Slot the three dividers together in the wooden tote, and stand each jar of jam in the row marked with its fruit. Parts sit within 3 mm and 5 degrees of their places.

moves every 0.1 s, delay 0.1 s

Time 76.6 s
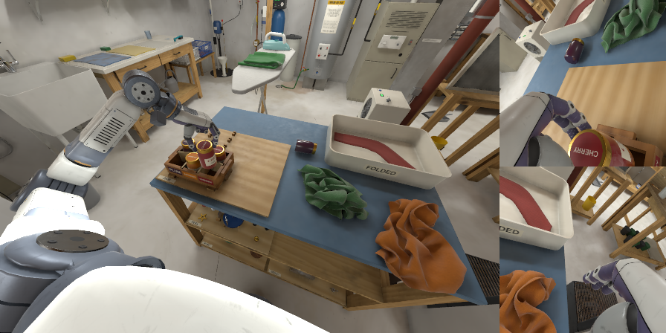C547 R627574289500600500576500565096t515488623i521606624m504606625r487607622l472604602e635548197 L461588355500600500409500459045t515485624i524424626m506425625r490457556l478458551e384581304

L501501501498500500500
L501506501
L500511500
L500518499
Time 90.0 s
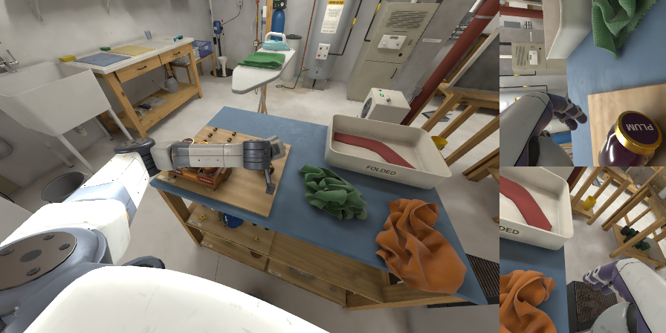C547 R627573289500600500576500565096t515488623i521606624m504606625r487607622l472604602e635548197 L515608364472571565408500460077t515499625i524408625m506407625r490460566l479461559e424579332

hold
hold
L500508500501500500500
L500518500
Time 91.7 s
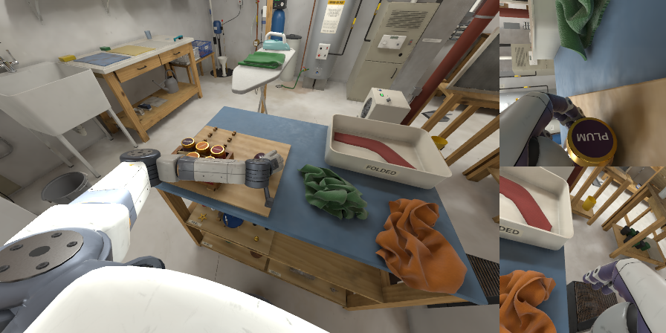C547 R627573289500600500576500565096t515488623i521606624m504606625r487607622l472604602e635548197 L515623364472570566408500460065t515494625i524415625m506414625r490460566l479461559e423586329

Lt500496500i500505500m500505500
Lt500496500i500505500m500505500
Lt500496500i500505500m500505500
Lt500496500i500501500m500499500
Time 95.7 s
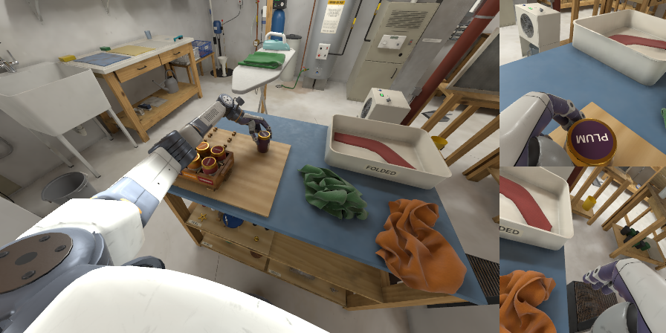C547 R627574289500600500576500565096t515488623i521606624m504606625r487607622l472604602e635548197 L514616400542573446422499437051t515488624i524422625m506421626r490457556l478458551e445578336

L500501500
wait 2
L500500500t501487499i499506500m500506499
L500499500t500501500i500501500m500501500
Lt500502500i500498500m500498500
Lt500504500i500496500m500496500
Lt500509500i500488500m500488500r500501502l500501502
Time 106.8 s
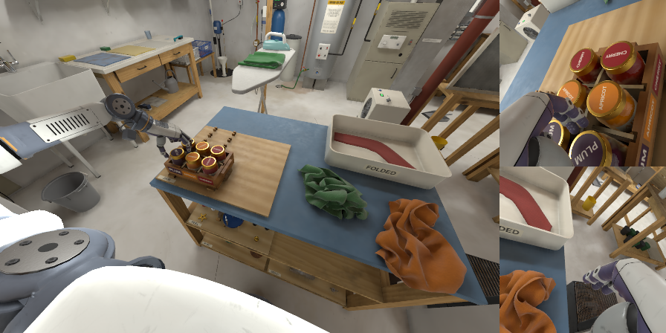C547 R627574289500600500576500565096t515488623i521606624m504606625r487607622l472604602e635548197 L429604368497600502409498459063t515492624i523414625m506414626r490460563l479461559e369550288

L496462498r500500502
L489453495r500500502
L479453491
L471458487e493493482
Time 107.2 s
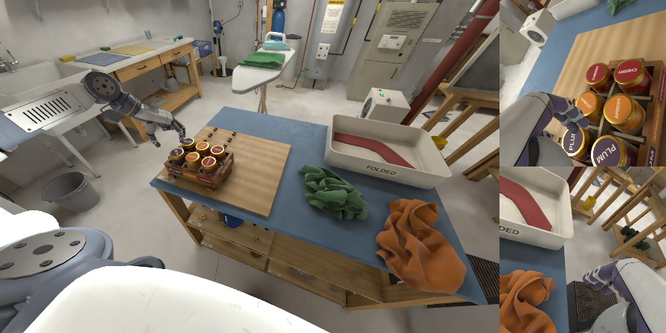C547 R627574289500600500576500565096t515488623i521606624m504606625r487607622l472604602e635548197 L423586365497600502409498459063t515492624i523414625m506414626r490460565l479461559e367547285

L466464485e494491479
L468472486e495492482
L477482489
L487489494
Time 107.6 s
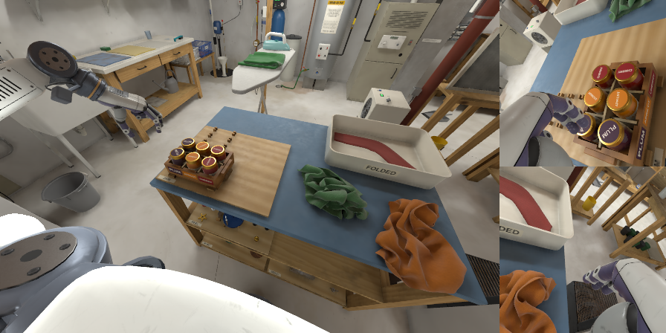C547 R627574289500600500576500565096t515488623i521606624m504606625r487607622l472604602e635548197 L412575360497600503409498459063t515492624i523414625m506414626r490460566l479461559e365544277

hold
hold
hold
hold
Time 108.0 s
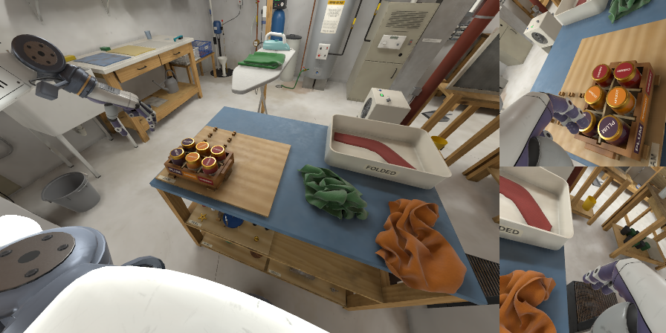C547 R627574289500600500576500565096t515488623i521606624m504606625r487607622l472604602e635548197 L411575360497600502409498459063t515492624i523414625m506414626r490460566l479461559e365543276

hold
L500500500
hold
hold
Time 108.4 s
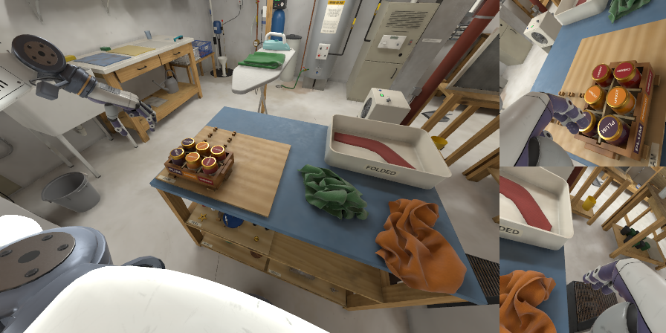C547 R627574289500600500576500565096t515488623i521606624m504606625r487607622l472604602e635548197 L411575360497600502409498459063t515492624i523414625m506414626r490460566l479461559e365543276

hold
hold
hold
hold
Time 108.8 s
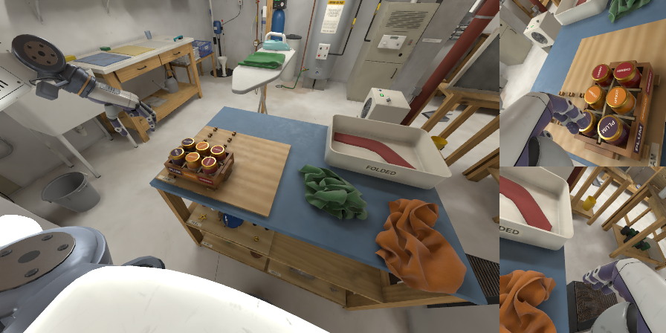C547 R627574289500600500576500565096t515488623i521606624m504606625r487607622l472604602e635548197 L411575360497600502409498459063t515492624i523414625m506414626r490460566l479461559e365543276

done
